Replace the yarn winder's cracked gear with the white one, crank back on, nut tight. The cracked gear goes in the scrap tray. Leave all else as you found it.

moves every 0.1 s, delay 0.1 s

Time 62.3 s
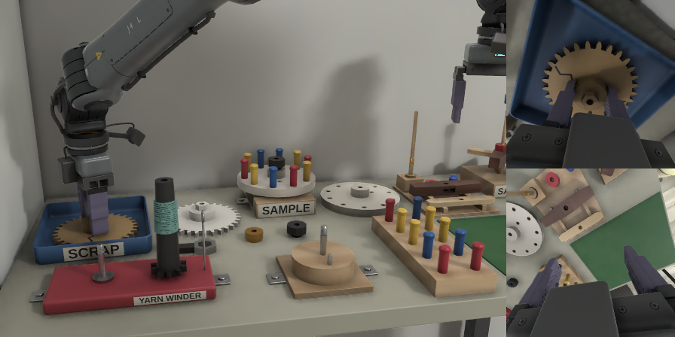C518 R604553482500600500598500482094e646496402 L435593459500600500447500585044e496488415

hold
L499498501
L499492500
L501485500
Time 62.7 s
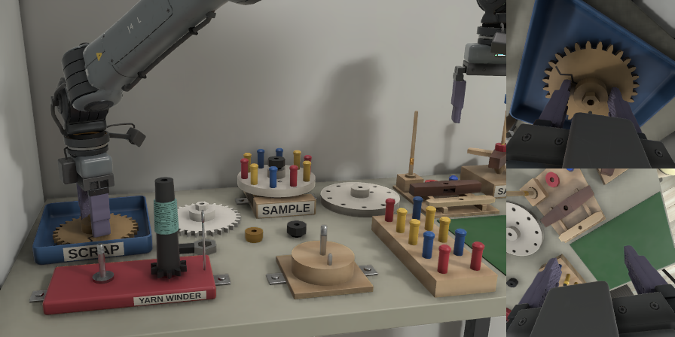C518 R604553482500600500598500482094e646496402 L435593459500600500447500585056e496488415

L504477501500501500500
L508473503500502500504
L519480507500505500500e517508490
L532490511500509500500
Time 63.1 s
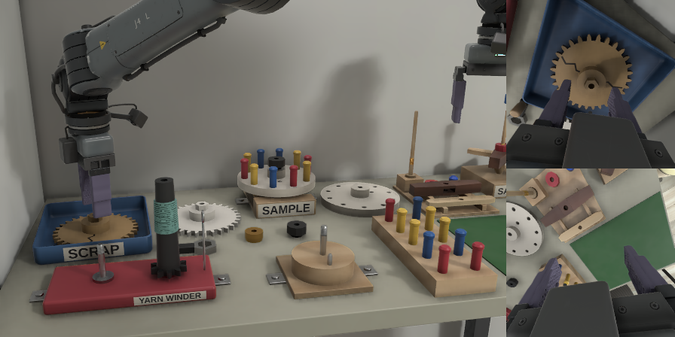C518 R604553482500600500598500482094e646496402 L437583460500600500449499586056e502492411

L542497514499511499500
L548500517499512499500
L549500518500513500500
L548501517500513500500
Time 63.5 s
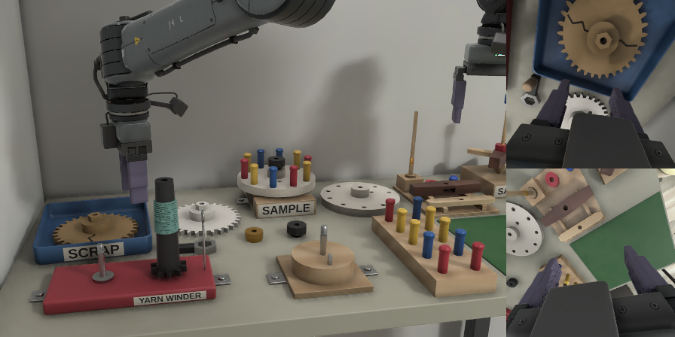C518 R604553482500600500598500482094e646496402 L454580466500600500463500593060e512495407

L546502516500512500500
L541502515501510499500
L528506510500507499500
L514508505500504500500
